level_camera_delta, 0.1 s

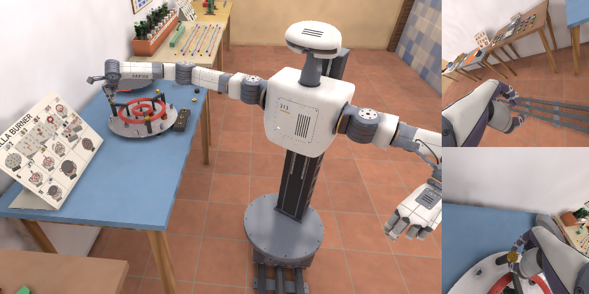R -557 706 1255, 1 100 0, -63 1 78, 9, tips 11 30 125, 19 63 125, 7 43 71, -10 40 63, -21 39 56. L 431 596 412, -1 100 1, 83 0 55, 25, tips 15 -27 124, 24 -67 126, 7 -67 126, -10 -40 66, -21 -40 60. Base. Camera 819, 0 63 78, 100 1 0

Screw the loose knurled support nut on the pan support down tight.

R500500500500500500491t508510497i497492498m500500500r500500499l500500500 L500500500500500500499t500500500m500500500r500500500l500500499
